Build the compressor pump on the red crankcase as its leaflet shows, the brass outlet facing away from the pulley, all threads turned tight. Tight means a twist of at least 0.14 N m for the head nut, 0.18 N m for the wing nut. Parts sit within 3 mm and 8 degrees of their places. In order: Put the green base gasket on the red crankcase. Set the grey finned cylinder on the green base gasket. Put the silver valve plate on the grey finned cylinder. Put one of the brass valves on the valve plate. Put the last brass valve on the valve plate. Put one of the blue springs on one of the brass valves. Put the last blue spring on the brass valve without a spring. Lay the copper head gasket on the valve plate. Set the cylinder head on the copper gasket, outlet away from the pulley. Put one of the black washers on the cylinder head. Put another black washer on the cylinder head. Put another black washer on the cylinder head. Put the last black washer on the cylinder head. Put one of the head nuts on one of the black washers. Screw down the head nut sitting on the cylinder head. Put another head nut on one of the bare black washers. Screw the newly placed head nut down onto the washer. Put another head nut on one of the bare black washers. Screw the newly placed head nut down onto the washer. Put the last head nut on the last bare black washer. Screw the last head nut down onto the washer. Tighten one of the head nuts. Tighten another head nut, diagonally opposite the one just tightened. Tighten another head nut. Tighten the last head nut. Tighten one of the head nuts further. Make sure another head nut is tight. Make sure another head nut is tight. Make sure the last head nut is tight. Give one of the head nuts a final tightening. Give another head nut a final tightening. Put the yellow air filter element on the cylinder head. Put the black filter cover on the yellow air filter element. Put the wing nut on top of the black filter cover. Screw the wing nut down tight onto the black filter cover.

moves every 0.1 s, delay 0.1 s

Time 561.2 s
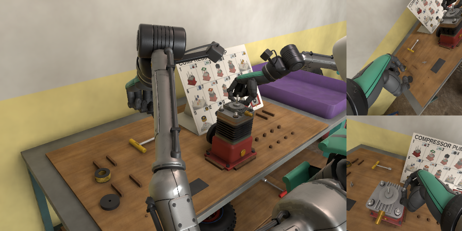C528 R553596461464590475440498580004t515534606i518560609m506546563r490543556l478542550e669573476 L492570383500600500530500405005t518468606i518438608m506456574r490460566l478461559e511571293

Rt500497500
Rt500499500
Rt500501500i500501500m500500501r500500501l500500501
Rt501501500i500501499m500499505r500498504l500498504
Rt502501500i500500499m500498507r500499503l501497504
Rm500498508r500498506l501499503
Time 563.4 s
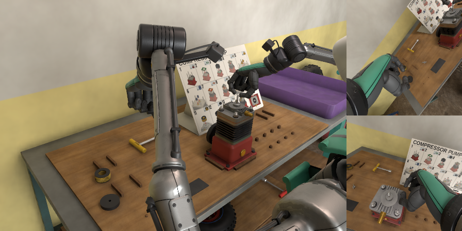C528 R553590461465590475440499580005t517533606i518562608m506543574r490540566l479539559e668571476 L492570383500600500531500405005t518468606i518438608m506456574r490460566l478461559e511571293

R525494511503496497500e511493497 L522505519502493498500
R535492515504494496500 L531506527503489496500
R545488518505493495500 L538508534503487495500
R549487520505492493500 L542509537504485495500
R551487521506491493500 L543510539504485495500
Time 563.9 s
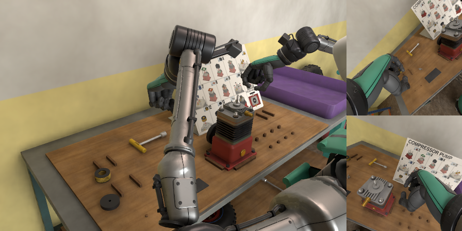C528 R571585469474594479432498574005t517533606i518562608m506543574r490540566l479539559e684570472 L507574397506600505548501412005t518468606i518438608m506456574r490460566l478461559e507568300

R551487521506491493500 L543509539504484495500
R551487520506492493500 L543510539504484495500
R551487521506492493500 L543510538505484495500e491485538
R551488521507491493500 L541511537506483494500e494485539
R551488520507491494500 L538511535506482495500e497484541
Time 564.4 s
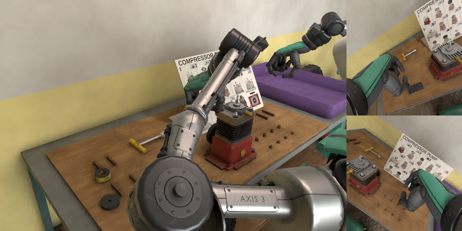C528 R596578480488598487422499562005t517533606i518562608m506543574r490540566l479539559e700571463 L528579416512598515571502429005t518468606i518438608m506456574r490460566l478461559e501560322

R550487520507491494500 L533512531507481495500
R550487520507492494500 L528511526508481496500
R547489518506492494500 L524512522508482496500
R542491516506493495500 L521512520507482497500
R531494512504495496500 L520512520507482497500
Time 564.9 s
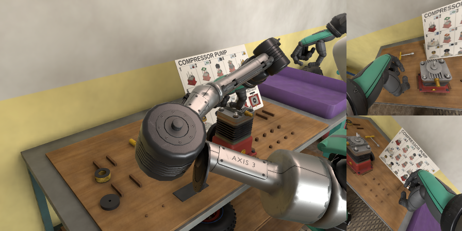C528 R620571490498600497414499550005t517533606i518562608m506543574r490540566l479539559e710572455 L541585430512595530590503456005t518468606i518438608m506456574r490460566l478461559e503554343

R520497508503497498500 L520512519507482497500
R510499504 L519512518507483497500e508497528
L517511516507485497500e509497524
L512512510505490498500
L506513505502495499500
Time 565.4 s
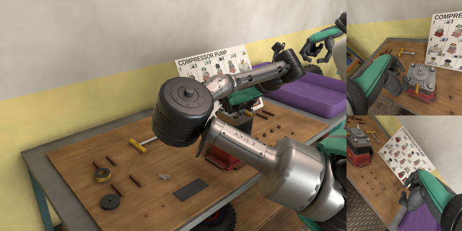C528 R625570492500600500412500548005t517533606i518562608m506543574r490540566l479539559e712572453 L549590439507590543598502481005t518468606i518438608m506456574r490460566l478461559e508551360

L503510501
L502504500
hold
hold
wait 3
L502505500501499500500
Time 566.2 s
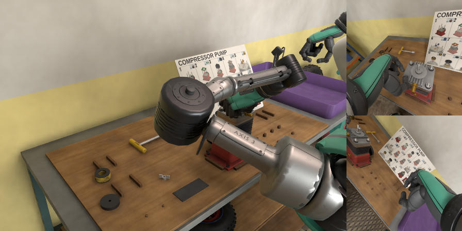C528 R625570492500600500412500548005t517533606i518562608m506543574r490540566l479539559e712572453 L549593439507590543598501482005t518468606i518438608m506456574r490460566l478461559e508552361

L502509500
L503512499
L502510500500500501500
L502507500
hold
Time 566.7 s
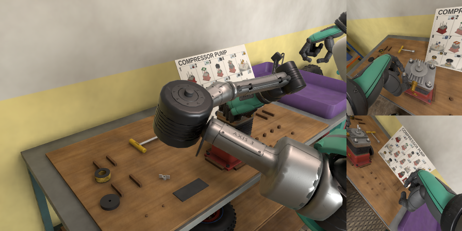C528 R625570492500600500412500548005t517533606i518562608m506543574r490540566l479539559e712572453 L549597439506590544599502483005t518468606i518438608m506456574r490460566l478461559e508554362

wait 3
Lt500496500i500505500
hold
Lt500496500i501505500
Lt500501499i500501499
Lt500500499i500502498m500500498r500499498l501500499
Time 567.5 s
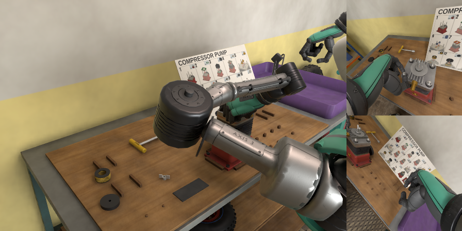C528 R625570492500600500412500548005t517533606i518562608m506543574r490540566l479539559e712572453 L549597439506590544599502483003t518466606i518441608m506456573r490459565l479461559e508554362

L502501500m500500497l501500498
Lt500498499m500500497r500500497l500500497
Lm500500498
Lm500500498r500500498
Li500502500
Lt500499500
L502501500
L502502500
hold
L502502500
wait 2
Lt500494498i501506497
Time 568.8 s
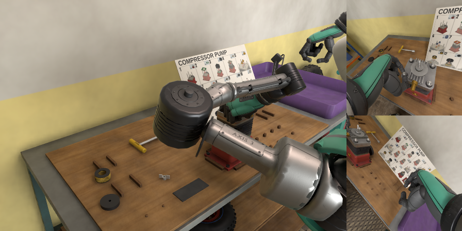C528 R625570492500600500412500548005t517533606i518562608m506543574r490540566l479539559e712572453 L549597439506590544599502483002t518466606i518441608m506456569r491459562l478461556e508554362

Lt501487494i503512493m500500499r499499499l500499499
Lt502481489i504518488m500500497r499499498l501499498
Lt502480488i503519487r500500497l501499498
Li501520487m500500497r500499497l500499498
Lm500500497l500500498
L502502500500502500500r500499498l500499498
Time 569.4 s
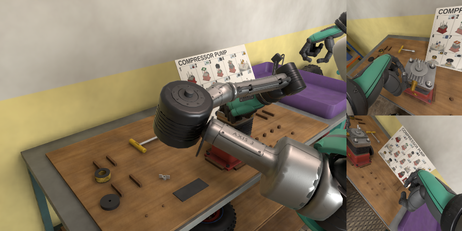C528 R625570492500600500412500548005t517533606i518562608m506543574r490540566l479539559e712572453 L549597439506590544599502484001t517465606i519441608m506456565r490458558l478459553e508554362

L502502500500503500500
L502502500500504500500m500499499r500499498l500499499
L502502500499505500500
L502502500499505500500
L502502500500505500500
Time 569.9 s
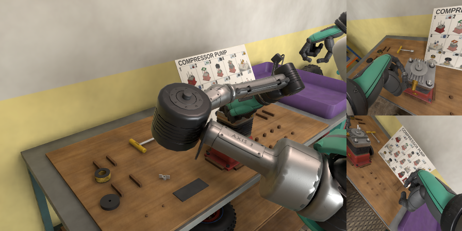C528 R625570492500600500412500548005t517533606i518562608m506543574r490540566l479539559e712572453 L549597439508590543598501478002t518465606i519441608m506455563r490457556l478458551e506555360

L502502500500505501500
L502502501500505501500
L502502501500504500500
L502501500500499500500
hold
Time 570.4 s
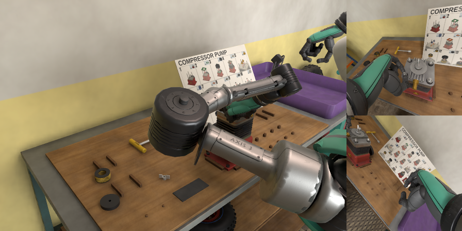C528 R625570492500600500412500548005t517533606i518562608m506543574r490540566l479539559e712572453 L549597439511590543596502472002t519466607i519442608m506455563r490457556l478458551e505555358

hold
hold
hold
L502501500500503500500
L502501500500505500500
L502501500500506501500
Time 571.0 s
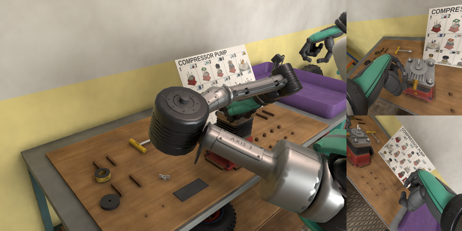C528 R625570492500600500412500548005t517533606i518562608m506543574r490540566l479539559e712572453 L549597439511590543596502472002t519466607i519442608m506455563r490457556l478458551e505556357

L502501501500506501500
hold
hold
hold
L502501501500503500500
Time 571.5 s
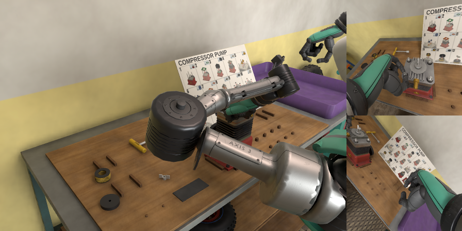C528 R625570492500600500412500548005t517533606i518562608m506543574r490540566l479539559e712572453 L549597439513590542594502466002t519466607i519442608m506455563r490457556l478458551e504556356

L502501501500505500500
L502501501500506500500
L502501501500506500500
Lt500479486
hold
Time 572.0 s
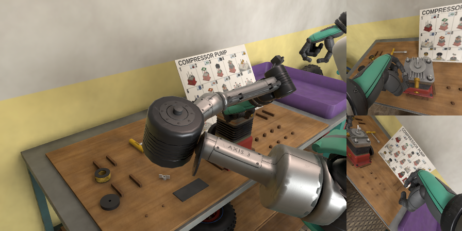C528 R625570492500600500412500548005t517533606i518562608m506543574r490540566l479539559e712572453 L549597439517590541591502459002t520466607i519442608m506455563r490457556l478458551e503558352

hold
Lt500488493i502511494
Lt501500500i500501500
Lt500501500i500499500
Lt500502500i500498500
Lt500503500i500497500
hold
Lt500501500
Lt499499500i500499500m500501503r500501502l500501501
Lt498499500m500501506r500500504l501503503
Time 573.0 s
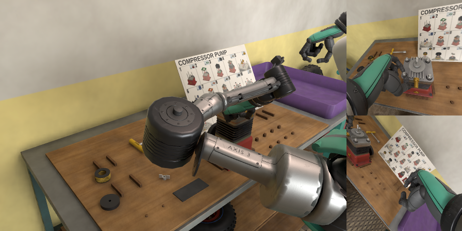C528 R625570492500600500412500548005t517533606i518562608m506543574r490540566l479539559e712572453 L549597439517590541591502459007t520469607i518438608m506455563r490457556l478458551e503558353

Lt498499499m500500506r500501503l500501503
Lm500500506r500502506l501501505
Lm500500505r500502505
Lt499500500r500501505l501501504
Li499501499m500500502r500500502l500500502
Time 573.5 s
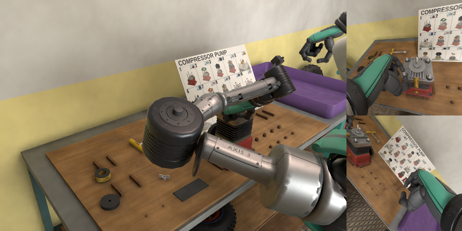C528 R625570492500600500412500548005t517533606i518562608m506543574r490540566l479539559e712572453 L549597439517590541591502459006t518468606i518438608m506456573r490460564l479460557e503558352

Lr500500502
L502500500l500500501
L502497500
L502494500
L502489500
L502485500
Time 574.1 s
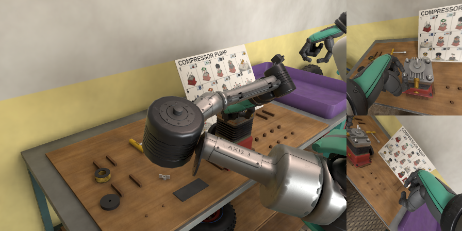C528 R625570492500600500412500548005t517533606i518562608m506543574r490540566l479539559e712572453 L549595439517590541591502459005t518468606i518438608m506456574r490460566l479461560e503557352

L502486500
L502490500
L502495500
hold
hold
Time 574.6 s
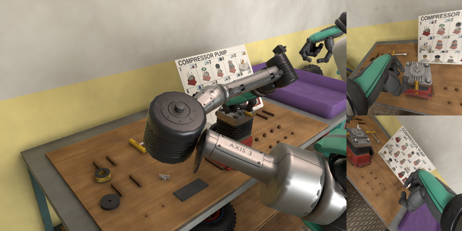C528 R625570492500600500412500548005t517533606i518562608m506543574r490540566l479539559e712572453 L549590439517590541591502459005t518468606i518438608m506456574r490460566l479461560e504555352

L499501503500502500500
L496501508499505500500e495504486
L490501515499510500500
L485500521499514500500
L482500524500516500500
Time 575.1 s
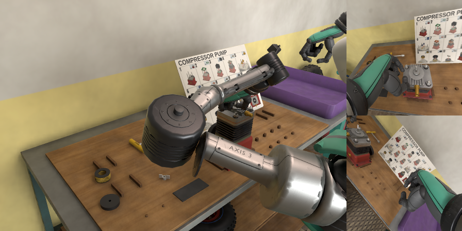C528 R625570492500600500412500548005t517533606i518562608m506543574r490540566l479539559e712572453 L546590444522590537585501448005t518468606i518438608m506456574r490460566l479461560e503557350

L482501523500515500500
L489506515500510500500
L497511506
L501510501
L502504500501500501500
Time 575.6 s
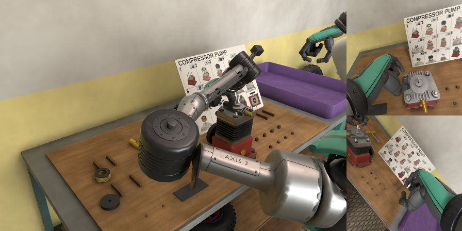C528 R625570492500600500412500548005t517533606i518562608m506543574r490540566l479539559e712572453 L540593450527590534577501436005t518468606i518438608m506456574r490460566l479461560e501562348

hold
hold
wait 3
L502504500
L502508500500500499500
L502511500e498504492
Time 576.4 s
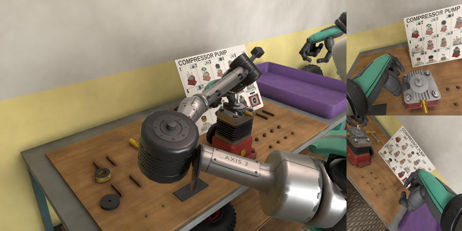C528 R625570492500600500412500548005t517533606i518562608m506543574r490540566l479539559e712572453 L540594450527590534577502436005t518468606i518438608m506456574r490460566l479461560e501562348

L502510500
L502505500
L502503500
hold
hold
hold
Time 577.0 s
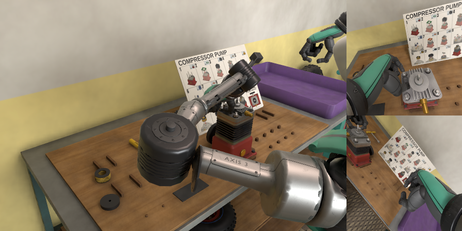C528 R625570492500600500412500548005t517533606i518562608m506543574r490540566l479539559e712572453 L540597450527590534577501436005t518468606i518438608m506456574r490460566l479461560e501563347

hold
Lt500495500i501505500
hold
Li501505500
L501501500t500500499i500501499r500500499
Lt500499498m500500498r500500498l500500498
Lm500500497r500500497
Lt500498499i500502499m500500497r500500497l500500497
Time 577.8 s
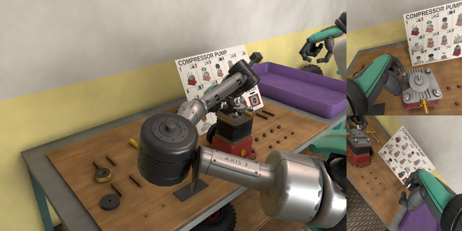C528 R625570492500600500412500548005t517533606i518562608m506543574r490540566l479539559e712572453 L540597450527590534577501436003t517467606i518441608m507456573r490460565l479461559e501563347

Lm500500498
hold
hold
hold
Lm500500499r500499499
L501502500
hold
hold
L502502501
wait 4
Lt501493497i501506497
Lt502486493i503512493m500500499r500500499l500499499
Lt503479488i504518488m500500497r500499497l501499498
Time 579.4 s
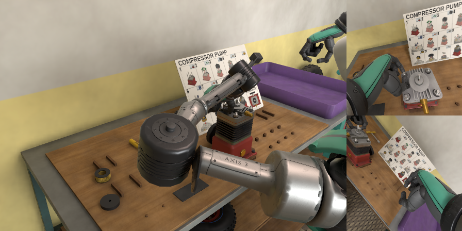C528 R625570492500600500412500548005t517533606i518562608m506543574r490540566l479539559e712572453 L540597450527590534577501436002t517466606i519442608m507456569r490459562l478461556e501563347

Li502519488l501499498
L502501501500501500500i501519487m500500497r499500497l501499498
L501502500500505500500m500500497r499499497l500499498
L501502500500510500500t504479487l500500498
L501502500500512500500
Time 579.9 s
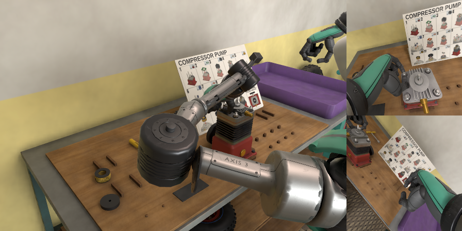C528 R625570492500600500412500548005t517533606i518562608m506543574r490540566l479539559e712572453 L540597450529590533574501433002t517466607i518442608m507456565r490458557l479459553e500564346

L501502501500512500500m500499499r500499499l500499499
L502502501500513500500
L502502501500513501500
L502502501500513501500
L502502501500513500500
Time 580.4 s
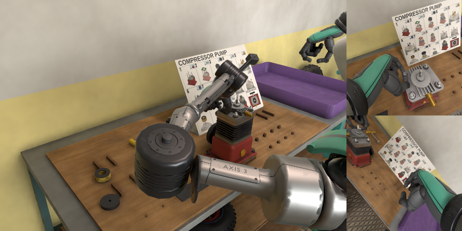C528 R625570492500600500412500548005t517533606i518562608m506543574r490540566l479539559e712572453 L540597450535590526558501419003t519466607i518442608m507455563r490457556l478458551e500566343

L503502501500513500500
L503502500500513500500
L503502500500513500500
L503502500500513500500e499504494
L504502500500510500500
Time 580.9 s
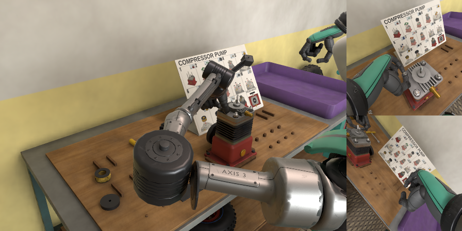C528 R625570492500600500412500548005t517533606i518562608m506543574r490540566l479539559e712572453 L540597450540590518539501408003t521467607i518442607m507455563r490457556l478458551e499568341

L504502500500507500500
L504502500500505500500t498478485i504518488m500500499
L504502500500505500500
L504502500500505500500
L503502500500505500500
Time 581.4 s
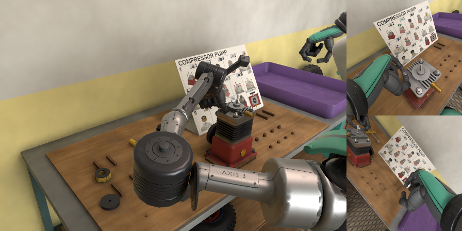C528 R625570492500600500412500548005t517533606i518562608m506543574r490540566l479539559e712572453 L540597450542590514529501404003t521466607i518442607m507455562r490457556l478458551e499568342

L503502500500508500500
L503502500500511501500
L503502500500513501500
L503502500500513500500
L503502500500510500500
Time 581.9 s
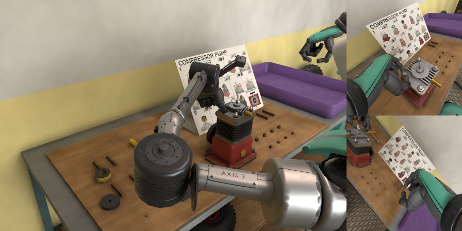C528 R625570492500600500412500548005t517533606i518562608m506543574r490540566l479539559e712572453 L540597450543590508514502401003t521466607i518442607m507455562r490457556l478458551e499570343

L503502499500507500500
L502502499500505500500
L502502499500504500500
L502502499499504500500
L502502499499505501500
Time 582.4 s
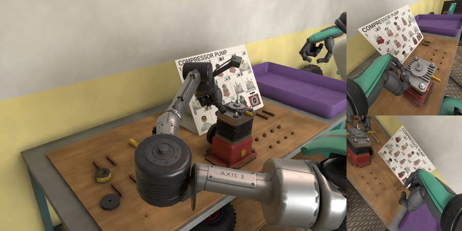C528 R625570492500600500412500548005t517533606i518562608m506543574r490540566l479539559e712572453 L541597450544590503504502400003t521466607i518442607m507455562r490457556l478458551e499572345

L502502500500508500500t497479485i504519488
L502502500500510500500
L501502500500507500500
L500504500t499480488i504520487l501500500
L501501500500499500500
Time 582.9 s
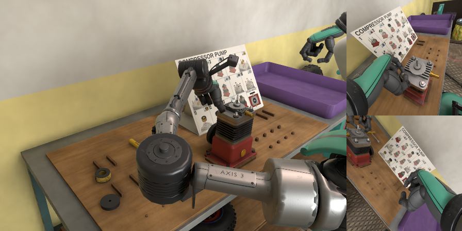C528 R625570492500600500412500548005t517533606i518562608m507543574r490540566l478539559e712572453 L541596450544590498492502400001t521464606i518442608m507455562r490457556l477458551e500573347

hold
Lt499480487
Li505521486
hold
Lt499482488i504519487m500500501l501501500
Lt497489493i502511492m500501505r500501503l501502503
Lt495500499i500500498m500501506r500502508l501501504
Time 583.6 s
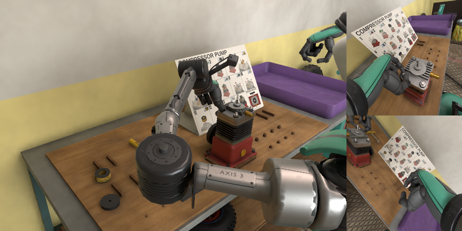C528 R625570492500600500412500548005t517533606i518562608m507543574r490540566l478539559e712572453 L541596450545589499494502400000t523463606i518443608m507456564r490458557l477459552e499573347

Lt495504500i500496499m500502508r500501507l502502506
Lt494505500m500500506r500501506l502501505
Lt494505501m499499506r500501504
Lt498502500m499499504l501500502
Lm500500502
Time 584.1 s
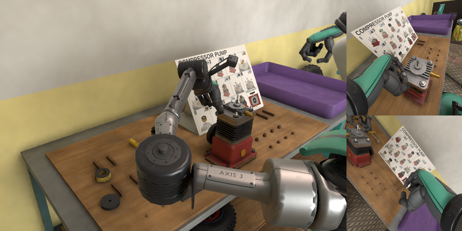C528 R625570492500600500412500548005t517533606i518562608m507543574r490540566l478539559e712572453 L541597450545590498493502400005t517468606i518439608m506457573r490460566l479461559e499573347

Lt501500500m500499501
hold
hold
Li499500500
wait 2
L502498500
L502494500
L502488500
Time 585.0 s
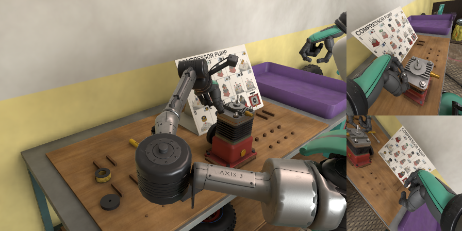C528 R625570492500600500412500548005t517533606i518562608m507543574r490540566l479539559e712572453 L541595450545590499493502400006t517468606i518438608m506456574r490460566l479461560e500572347

L502484500
L502486500
L502490499
hold
hold
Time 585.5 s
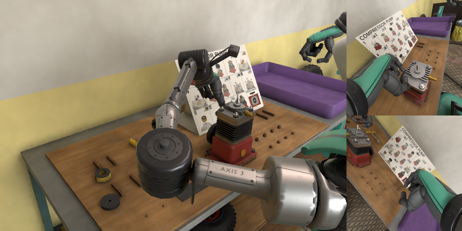C528 R625570492500600500412500548005t517533606i518562608m507543574r490540566l479539559e712572453 L541589450544590499493502400006t517468606i518438608m506456574r490460566l479461560e500570348

hold
R497502496499501501500 L498499495500499501500
R490504491499502501500 L493497489500498503500
R478506483498505502500 L485493477500496505500
R468508476496507503500 L479490467500495506500
R459510470495508505500 L473488458499493508500e498496453
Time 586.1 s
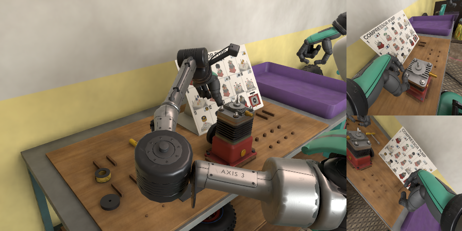C528 R618571488498600498415499552005t517533606i518562608m507543574r490540566l479539559e709572456 L536588444540592500497501400006t517468606i518438608m506456574r490460566l479461560e499569339

R456511467495509505500 L470488455499493509500e501495451
R455512467495509505500 L470487453499493509500e504497451
R455512467495509505500 L470487453499493509500
R455512467494510505500 L470486453498493509500
R455513468494511506500e453491526 L469487453498493509500
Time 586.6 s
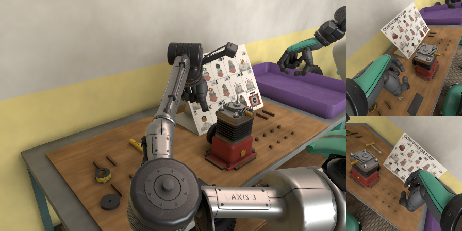C528 R595577471489599490424498565005t517533606i518562608m507543574r490540566l479539559e696570466 L520581421526597504510502401006t517468606i518438608m506456574r490460566l479461560e501568316

R455515469493513508500e452493523 L469487454497493509500
R457517471493514509500e450495520 L469487454497493509500
R461519474493516510500e453497517 L470486454497493509500
R466519478493516511500 L470487454497493509500
R471518482494516511500 L472487457497494508500
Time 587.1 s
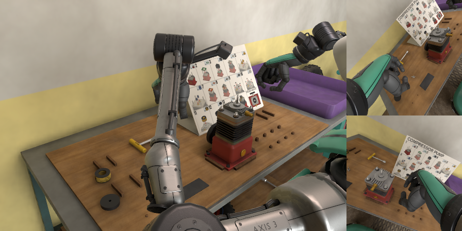C528 R572584456473595483442498582005t517533606i518562608m507543574r490540566l479539559e677568474 L503575398510599503523501403006t517468606i518438608m506456574r490460566l479461560e508570299

R476517485494514509500 L475489461497494508500
R484517490496509506500 L482492472498496506500
R493516495498505503500 L489495482499497504500
R500510499 L496497492
R502504501
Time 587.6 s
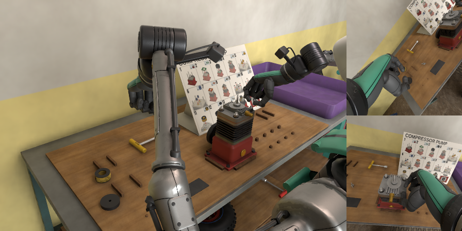C528 R562592450460590483458498591005t517533606i518562608m507543574r490540566l479539559e668571476 L492570383500600501530501405006t517468606i518438608m506456574r490460566l479461560e512572293

hold
hold
hold
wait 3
R503505500500499501500
R503508500500498501500
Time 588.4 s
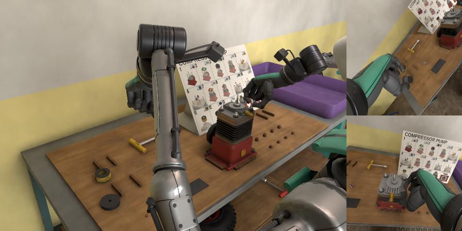C528 R562593450460590483458498591005t517533606i518562608m507543574r490540566l479539559e668571476 L492570383500600501530501405006t517468606i518438608m506456574r490460566l479461560e511571293

R503510500
R503509500
R502507500
hold
hold
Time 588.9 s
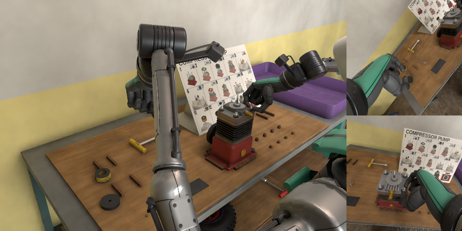C528 R562597450460590482456498590005t517533606i518562608m507543574r490540566l479539559e670573476 L492570383500600501530501405006t517468606i518438608m506456574r490460566l479461560e511571293

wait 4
R502500500
hold
hold
hold
Rt500505500i500495500
hold
Ri500495500
Rt500499499i500499499
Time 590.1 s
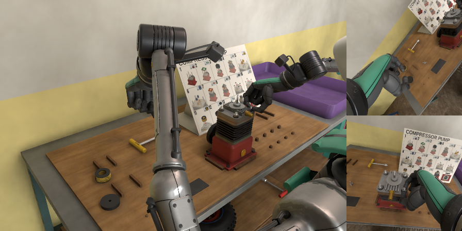C528 R562596450460590482456498590001t517535607i518559609m507543574r490540566l479539559e670573476 L492570383500600501530501405006t517468606i518438608m506456574r490460566l479461560e511571293

Rt501500498i501498498m500500498r500501498l500500499
Rm500500497r500500497l500500498
Rt500502499r500500497l500500498
Rm500500498r500501498l500500498
Rm500500498r500501498
Rt500501500
hold
R502501500
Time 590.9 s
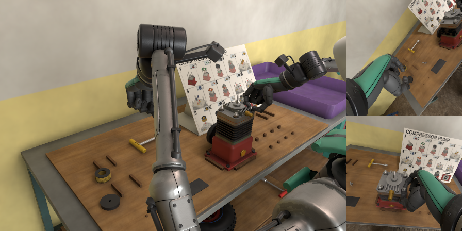C528 R562596450460590482456498590002t518534606i519559607m507543569r490541562l478539556e670573476 L492570383500600501530501405006t517468606i518438608m506456574r490460566l479461560e511571293

R502502500
hold
R502502500
R502502500
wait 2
Rt501506498i501494498
Rt502513494i502488494m500500499r500500499l501501499
Rt502520489i503482489m500500497r500501498l501501498
Rt502520488i503481488r500500497l501501498
Rm500500497r500501497l500501498
R501502500499501500500m500500497l500500498
